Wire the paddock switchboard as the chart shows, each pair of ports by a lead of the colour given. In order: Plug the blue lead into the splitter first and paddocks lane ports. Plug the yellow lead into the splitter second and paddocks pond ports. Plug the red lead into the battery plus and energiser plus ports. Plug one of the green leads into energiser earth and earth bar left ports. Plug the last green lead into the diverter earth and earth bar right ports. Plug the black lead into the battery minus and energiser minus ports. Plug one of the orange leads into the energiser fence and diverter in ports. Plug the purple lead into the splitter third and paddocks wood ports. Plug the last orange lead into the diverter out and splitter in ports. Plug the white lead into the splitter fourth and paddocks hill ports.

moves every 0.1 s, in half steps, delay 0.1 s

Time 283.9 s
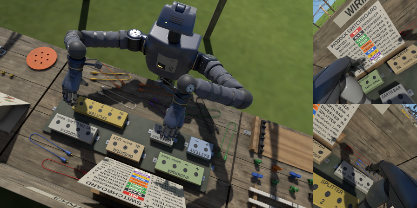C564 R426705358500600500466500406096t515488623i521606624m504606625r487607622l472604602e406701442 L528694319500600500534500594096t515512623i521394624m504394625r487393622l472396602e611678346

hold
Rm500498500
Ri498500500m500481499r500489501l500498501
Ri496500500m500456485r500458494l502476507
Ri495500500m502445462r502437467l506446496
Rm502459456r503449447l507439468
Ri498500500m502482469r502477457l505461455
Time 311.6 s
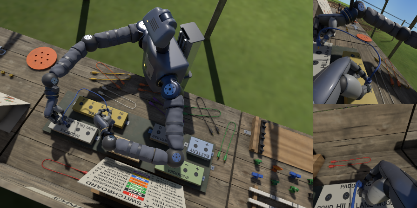C564 R398741335553575461437504423003t517533624i516557625m506545563r490543556l478542551e423712445 L453742353527554580594503467003t515465624i516441626m506455563r490457556l478458551e541724289

hold
Rt502522492i503481492 L500500500
hold
hold
R500500502
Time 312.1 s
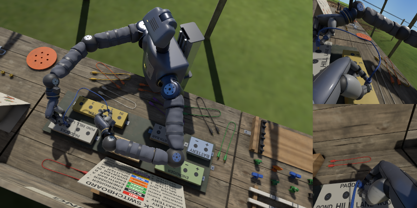C564 R399742335553575460437504423002t516533624i516557625m506545563r490543556l478542551e423713445 L454743353527554580594502467002t515465624i516441626m506455563r490457556l478458551e541724289

R498498502
hold
hold
hold
hold
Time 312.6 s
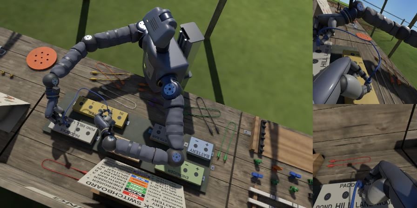C564 R398742335553575460437504423002t516534624i516557625m506545563r490543556l478542551e423713445 L454743353527554580594502467002t515465624i516441626m506455563r490457556l478458551e541724289

R500506502 L500504498492500502500
R500512502 L500508496486500501500
R500514502 L500510498488500499500
R500512500 L502510500e498494500
R500512500 L502510500e498494500
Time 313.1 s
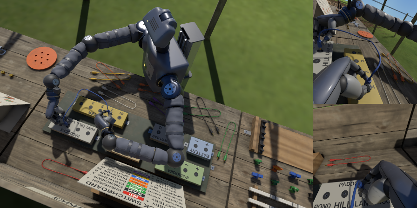C564 R398744336553575460437504423002t516534624i516557625m506545563r490543556l478542551e423714446 L454745352527560575594500466002t515465624i516441626m506455563r490457556l478458551e541724289

R502512500 L500510500
R502512500 L500512500
R500512502 L500512502
R502512502 L502512500
R502512500 L502514500t501486496i502513496
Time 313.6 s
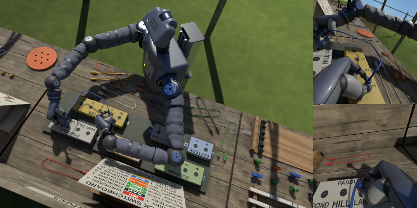C564 R398747336553575460436504423002t516534624i516557625m506545563r490543556l478542551e423716446 L454747352527560576594500467002t516465624i516441626m506455563r490457556l478458551e541723289

R502510500 Lt501484495i502515495
Lt502482493i503518493
Lt501481492i503521492
Lt502479491i504523491
L502504500500502500500t502478491i504523490
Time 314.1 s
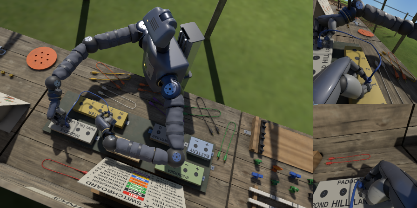C564 R398748336553575460436504423002t516534624i516557625m506545563r490543556l478542551e423717446 L454748352526560576594501467001t516464624i516441626m506455563r490457556l478458551e541724289

R502508500t503525490i504476489 L502506500t502474489i505527488
R502514500504500496500t504534483i506467482 L502510500498500496500t504465482i507536480
R502518502506500494500t505535482i507466481 L502514500498500494500t504464481i504538478
R504524502506500494500t505536482i507465480 L502520500498500494500
R504528502506500496500t505535482 L504524500496500494500
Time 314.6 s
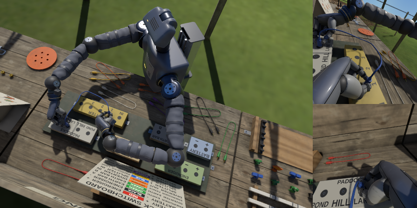C564 R398748336554574461436506423001t516535623i516557625m506545563r490543556l478542551e423717445 L454749352528560575594499466000t516463624i516441626m506455563r490457556l478458551e541724289

R504530502508498496500 L504524500496500494500
R504530502508498496500 L504524500496502494500
R504534502508498496500t504534482i508463478 L504524500
R506536502508498496500
L504512502500502502500
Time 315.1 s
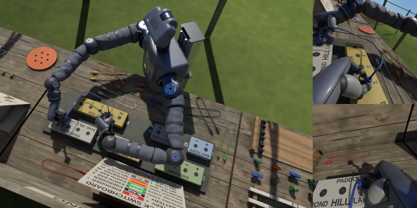C564 R398750336556574462436509424001t517536623i516558625m506545563r490543556l478542551e424717443 L454751352529560575594496467000t517463623i517441626m506455563r490457556l478458551e540724289

R506532502506498498500 L504504502502500508500
R506518500500498504500 L502504502502500506500
R506506500494498510500e491500526
R504504500
R504506500498500502500 L502504502
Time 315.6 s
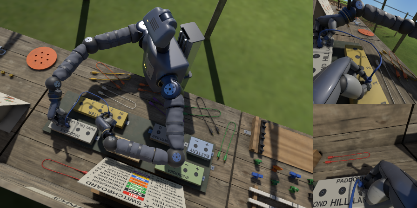C564 R398750336553575460436504423001t517536623i516558625m506545563r490543556l478542551e423717446 L454750352526560575594501467000t517463624i516441626m506455563r490457556l478458551e541724289

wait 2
Rt502527489i506471486 Lt502473487i505530485
Rt501509497i502489497 Lt501490497i502511497
Rt500499500i500501500 Lt500501500i500499500
Rt500498500i500502500 Lt500502500i499498500
Rt500497500i500503500 Lt500503500i499497500
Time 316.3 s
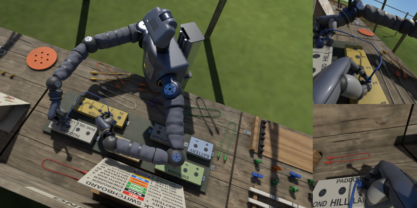C564 R398750336553574459436503423003t517534623i516560626m506545563r490543556l478542551e423717447 L454750352526560575594501467003t517464624i516439626m506455563r490457556l478458551e541724289

Rt500496500i500503500 Lt500504500i500497500
Rt499492500i499508499m500499505r500499502l500499504 Lt499510500i499492499m500502503r500502504l500502504
Rm500499504r500498506l500499503 Lt499508500i499494499m500501504l500501503
Rt498495501i499505500m500499507r500499504l501498506 Li499497499m500501507r500502507l501502506
Ri500501500l501499502 Lm500500506r500501504l501500503
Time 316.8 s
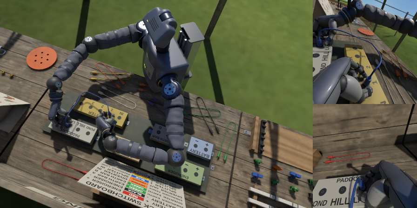C564 R399750336553575460436504423015t516526624i515569625m506544567r490541560l478541554e423717447 L454751352527560575594500466015t516474624i515431625m506456566r490459559l478460554e541724289

Rm500501504r500500502l501498503 L500496500m500500505r500500504l500500503
Rm500501503l501499503 L500474498500502502500t499501501m500500504r500500502l500500502
Rm500500502r500500502 L498448496496504504500r500500502
Rm500500502r500500502 L498432502486512507500m500500502r500500502
Rm500500502r500500502l500500501 L499428514477518513500l501500501
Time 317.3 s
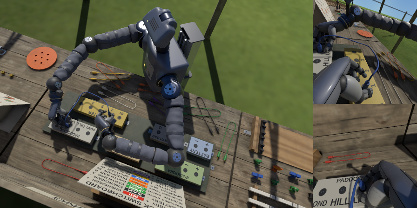C564 R399750336553575460436504423017t515525624i515569625m506544572r490541563l479539558e423717447 L454743351527563573593501464017t515475625i515431625m507457573r490459564l478460558e541723289

R498498502m500500502r500500502 L499436524475520517500r500501501
R498494502 L499446532475522517500e458478500
R498474502r500499501 L498454536475522519500l500501501e450476504
R498454502r500499501 L496462538475522519500e452478504
R502450502498500502500 L496468542477520519500
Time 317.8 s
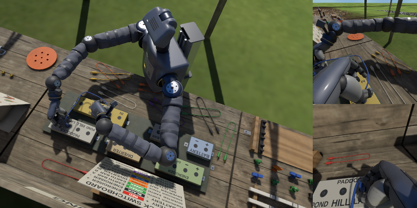C564 R398747336553575460436504423017t515525624i515569625m506544574r490540565l479538559e422716447 L454729358528582550584505446017t515475625i515431625m507457574r490460566l479461560e530718289

R508454502 L496472546477520521500
R510462502498500502500 L494478548477520523500
R510468502498500502500 L492482550477520523500
R512474503498500502500 L490484552479520523500
R512476505498498502500 L490488554481520523500
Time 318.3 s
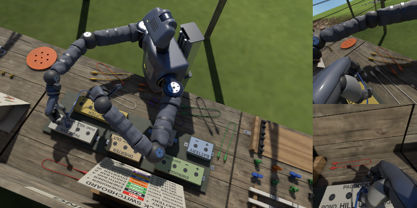C564 R400736337552575458436501423017t515525624i515569625m506544574r490540566l479538559e422711449 L451723370517595526571507430017t515475625i515431625m507457574r490460566l479461560e516712291

R512480508498498502500 L490494556481520523500
R509482512498500502500 L488496556481520525500
R505486518e493486524 L484500557483520527500
R503488522498500500500e493488528 L483504559483520527500
R499488526 L481506559483520527500
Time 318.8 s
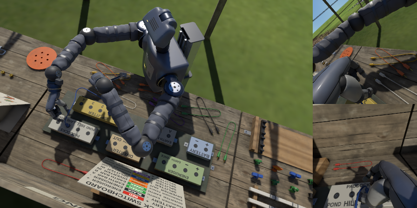C564 R403731340551575457436499423017t515525624i515569625m506544574r490540566l479538559e420708454 L447722384497600508554508416017t515475625i515431625m507457574r490460566l479461560e502707297

R497490530498500502500 L481510561485520527500
R493490534 L479514561487520527500
R488492540 L477516561487520527500e454490536
R484494545 L475520561487520527500e456492536
R480496551 L473524563487520529500e456498538
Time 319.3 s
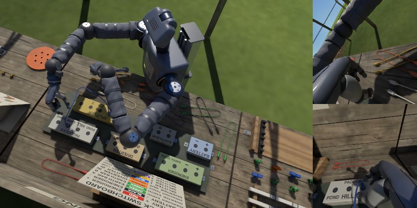C564 R401729349550575456436498423017t515525624i515569625m506544574r490540566l479538559e418707463 L440725400472596496535507407017t515475625i515431625m507457574r490460566l479461560e488704307

R474498557502500498500 L473530563489520530500
R469498563 L471534563491520530500
R465496569502500498500e496502544 L469540561491522530500
R461498572504498498500e500498546 L469544561493522532500
R455500578504498496500 L467552561495520532500
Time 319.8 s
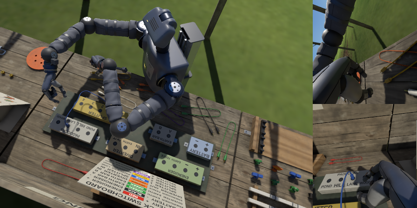C564 R393728366551575457436500423017t515525624i515569625m506544574r490540566l479538559e417708475 L431734417446584495514503401017t515475625i515431625m507457574r490460566l479461560e476706318

R451504580 L467558559495520530500
R451506576504500496500 L470566551495518526500
R457508568 L474570543495516522500
R472510545 L483564527497510514500
R485510523502500500500 L491550514
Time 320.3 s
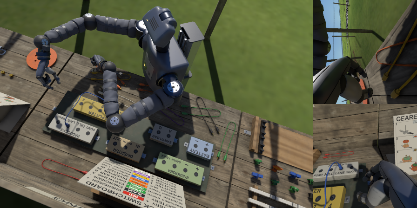C564 R380729386553575460436503423017t515525624i515569625m506544574r490540566l479538559e418710485 L423750431427569502498500400017t515475625i515431625m507457574r490460566l479461560e469718327

R496506508 L498526504
L500508500
R500500500
hold
L500502498
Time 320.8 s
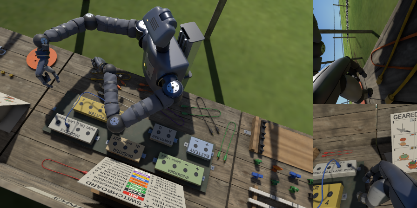C564 R379730388553575460436504423017t515525624i515569625m506544574r490540566l479538559e418711486 L422755432427568502497500400017t515475625i515431625m507457574r490460566l479461560e469724329

L500518498
L500534498500498500500
L500540498
L500534500
L500524500
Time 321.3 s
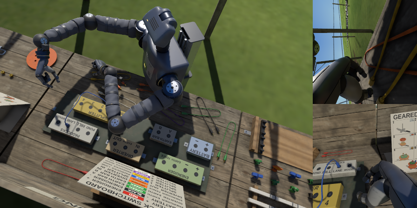C564 R379730388553575460436504423017t515525624i515569625m506544574r490540566l479538559e418711486 L422762432427568501498500400017t515475625i515431625m507457574r490460566l479461560e470729329

L502518500
hold
L500502500
hold
Lt501499499
Lt501494499i500504500
Lt501494500
Lt501496500i501505500
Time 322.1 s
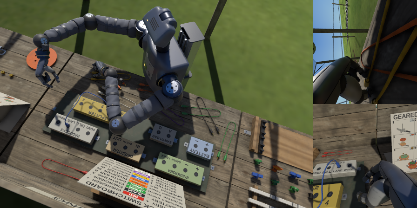C564 R379730387553575460436504423017t515525624i515569625m506544574r490540566l479538559e418711486 L422765432427568501498500400015t514474624i515432625m507457574r490460566l479461560e471731329

Lt501497500i501505500
Lt501496500i501505500
Li500506500
Lt500496500i500507500
Lt500496500i501507500
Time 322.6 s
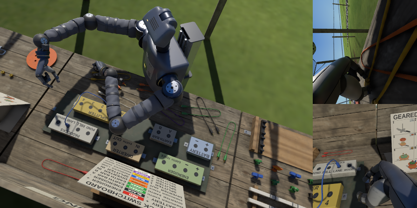C564 R379730388553575460436504423017t515525624i515569625m506544574r490540566l479538559e418711486 L422765432427568502498500400006t515468624i515437626m507457574r490460566l479461560e471731329

Lt500496500i501508499
Lt500496499i501508498
Lt502487495i503516494m500500498r500499498l500499498
Lt502479492i504523490m500500497r500500497l501500497
L500500498t503478491i505524489m500500497r500500497l501500497
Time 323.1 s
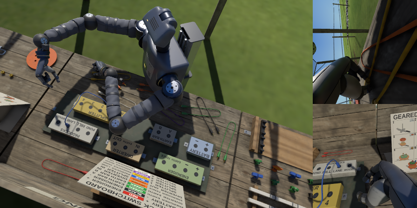C564 R379730388553575460436504423017t515525624i515569625m506544574r490540566l479538559e418711486 L422765432427568502498500400002t515466624i516441626m507457573r490460565l479461559e471731329

L500490498t502477491m500500497r500500497l501499497
L500478500m500500497r500500497l501500497
L500462500t501484495i503516494m500500497r500500497l500500498
L500454500t501490497i502511497m500500497r500500497l500500498
L500468500t501489497m500500497l500500498
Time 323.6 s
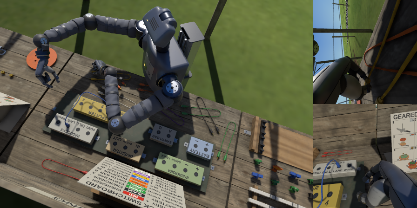C564 R379730387553575460436504423017t515525624i515569625m506544574r490540566l479538559e418711486 L422761432427568501498500400002t515466624i516442626m507456569r490460561l479461555e470728329

Lm500500497r500499497l500499498
Lm500500497l500499498
hold
L502494500m500499498r499499499l500499499
R500498500 L510474500
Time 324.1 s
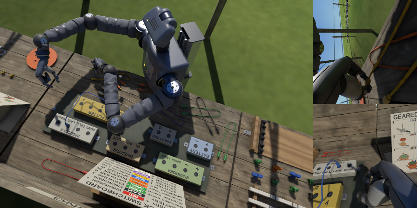C564 R379730387553575460436504423017t515525624i515569625m506544574r490540566l479538559e418711486 L422757432427568501498500400003t515466625i516442626m507456564r491459557l479460552e470725329

R500496500 L522448499e496462496
R502492502e502490504 L530422497502500500500r500498499l500499499e498446490
R504492502 L534404495504498498500e500436490
R504492504 L534394493504494492500
R504494504 L530394491505492486500
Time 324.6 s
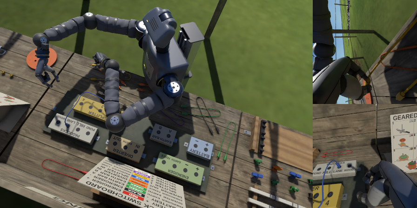C564 R379729388553575460436504423017t515525624i515569625m506544574r490540566l479538559e418709487 L428741431427568502498502400003t515466625i516442626m507455563r490457556l478458551e469715327

R504494506500502500500 L525394487509490482500
R504496508 L521392485511486478500
R506498508500502500500 L517392481513484477500
R508498510 L513392479513484475500
R507498514500502500500 L507396476515484473500
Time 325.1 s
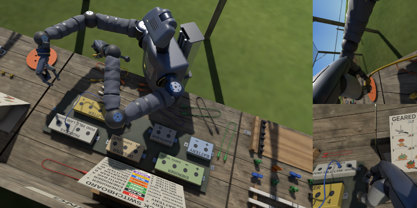C564 R380728389552575459435504424017t515525624i515569625m506544574r490540566l479538559e418709489 L435712427439580501510509401003t515466625i516442626m507455563r490457556l478458550e471697327

R507498514 L501402474517484471500
R509500514498502500500 L497410472519484471500t502488496
R509500512 L495416472519484473500e514468497
R509500514500502500500 L491422470521484473500
R509500516500502500500 L489426470521484473500
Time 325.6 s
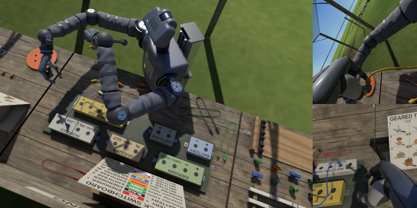C564 R383728393552574458434503425017t515525624i515569625m506544574r490540566l479538559e420710495 L436687421462592508529520406003t515466624i516441626m507455563r490457556l478458550e475687326

R509502516500502500500 L487432467521486475500
R511504516500502500500 L485436469523486475500
R511504518500502500500 L483440467523486475500
R511504518500502500500 L483442467523486475500
R513504519498502500500 L481446467525486475500
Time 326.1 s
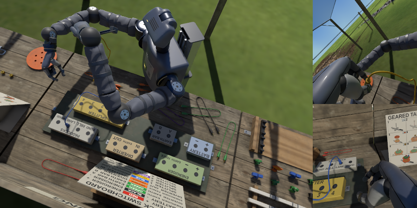C564 R385729398551575457432503426017t515525624i515569625m506544574r490540566l479538559e421710501 L433669413483595524547530417003t516466624i516441626m507455563r490457556l478458550e477683326

R513504521498502500500 L479450465525486477500
R511506522500504500500 L478454463525486477500
R513506523 L476456463527486477500
R515508523500502500500 L476460463527484477500e508496492
R515508525498502500500 L474464463525484479500
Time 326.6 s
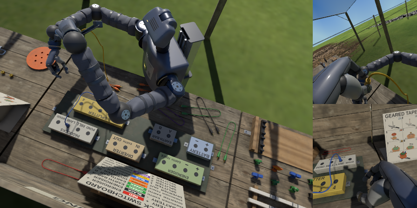C564 R389730403549574455430503428017t515525624i515569625m506544574r490540566l479538559e424711509 L428655404500589546564535432003t516466624i516441626m507455563r490457556l478458550e477681326

R517510527498504502500 L474468461525484479500
R517508529500504502500 L474472461525484479500
R519510531500504500500e521496535 L472478459525480479500
R521512533 L468484459521478479500
R522514537500504500500 L466496457509476478500
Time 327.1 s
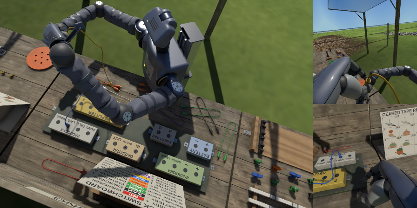C564 R393733411547574453428501431017t515525624i515569625m506544574r490540566l479538559e429712518 L421646394507575566581534452003t516466624i516441626m507455563r490457556l478458550e479682324

R524518541498506502500 L464510458497476478500
R528520545498506502500 L466532463489484474500
R526520543498504500500 L467556467487494469500t502487496i502512496
R519518533500504500500 L473576475489498472500t502488496i502511496
R513516523 L481584483491500478500e494526492
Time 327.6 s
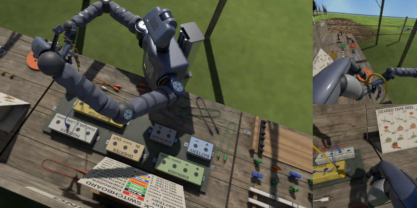C564 R400737422544574449425500434017t515525624i515569625m506544574r490540566l479538559e438714530 L412652383514573566593513466003t516466624i516441626m507455563r490457556l478458550e479679326

R507508512 L492574490495500486500i501511496
R504502504 L500554496496500494500t501487496i501513496
R502500500500500500500 L502528500t501489496i501511496
hold
L500498500500500500500t501489497
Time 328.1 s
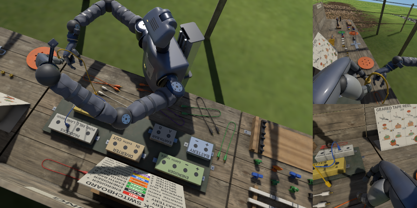C564 R401739425543574449424500435017t515525624i515569625m506544574r490540566l479538559e441715533 L410669381523574563594500466003t516466624i516441626m507455563r490457556l478458550e478686322

L500498500
hold
hold
hold
R502500498
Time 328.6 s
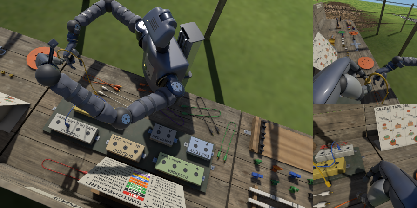C564 R401740425543574449424500435017t515525624i515569625m506544574r490540566l479538559e441715533 L410669381523574563594500466003t516466624i516441626m507455563r490457556l478458550e478686322

hold
hold
hold
R513506485498500498500
R525514469
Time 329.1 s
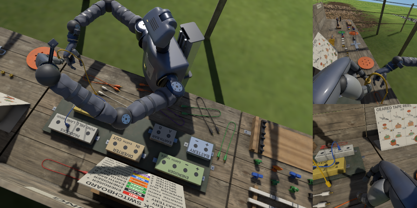C564 R402740425543574449424500435017t515525624i515569625m506544574r490540566l479538559e441715533 L410669381523574563594500466003t516466624i516441626m507455563r490457556l478458550e478686322

R536522453496500498500
R540526444496500496500e481502479
R545526440496500496500e479498477
R544526442494500496500
R544528442494500494500
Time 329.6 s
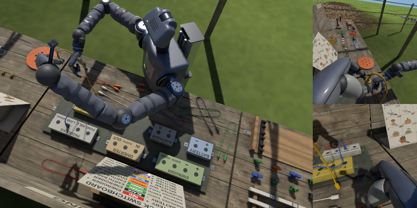C564 R411745412546571447424500435017t515525624i515569625m506544574r490540566l479538559e436715529 L409669381523574563594500466003t516466624i516441626m507455563r490457556l478458550e478687322

R544530442494500494500
R542530446494500496500
R538530452494500496500
R530526463
R523522473498502498500
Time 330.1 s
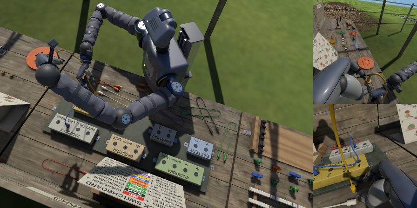C564 R423753397549566443424500435017t515525624i515569625m506544574r490540566l479538559e430719520 L409669381523574563594500466003t516466624i516441626m507455563r490457556l478458550e478686322

R517518479
R515520483
R513516487
R508510490
hold
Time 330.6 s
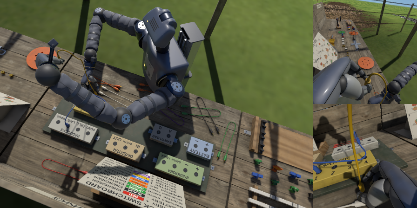C564 R427758391549565442424501435017t515525624i515569625m506544574r490540566l479538559e428723515 L410669381523574563594500466003t516466624i516441626m507455563r490457556l478458550e478686322

hold
R500500500
hold
Rt500505500i500497500
Ri500496500
Rt500505500i500496500
Rt500505500i500496500
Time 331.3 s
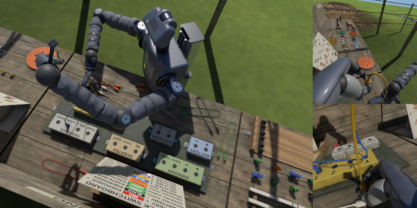C564 R428759390549565442424501435011t515529624i515566625m506544574r490540566l479538559e428723514 L410669381523574563594500466003t516466624i516441626m507455563r490457556l478458550e478686322

Rt500504500i500496500
Rt500504500i500496500
Rt500505500i500495500
Rt500505500i501495500
Rt500504499i500496499
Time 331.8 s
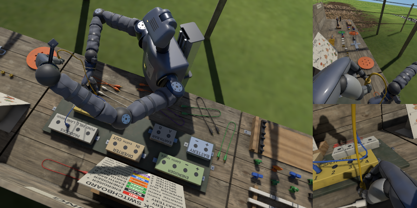C564 R428759390549565442424501435003t515534625i515561626m506544574r490540566l479538559e428723514 L410669381523574563594500466003t516466624i516441626m507455563r490457556l478458550e478686322

Rt501512496i502488496m500500498r500501498l500501499
Rt502520492i503480492m500500497r500500497l501500497
Rt502522491i504479491m500500497l501501497
Rt502523491i504477491m500500497r500500497
R500494500m500500497r500500497l501500498
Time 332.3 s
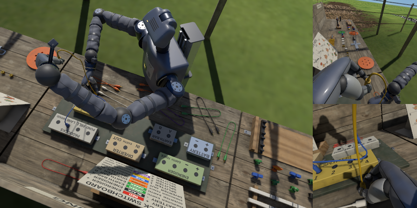C564 R428759390549565442424501435001t515536624i516560625m506544571r490540563l479539556e428723514 L410669381523574563594500466003t516466624i516441626m507455563r490457556l478458550e478686322

R500486500m500500497l500500498 Lt501488496
R500476500i504477490m500500497r500500497l500500498
R500474500
R502482500m500500497r500501497l500501498e498484498
hold
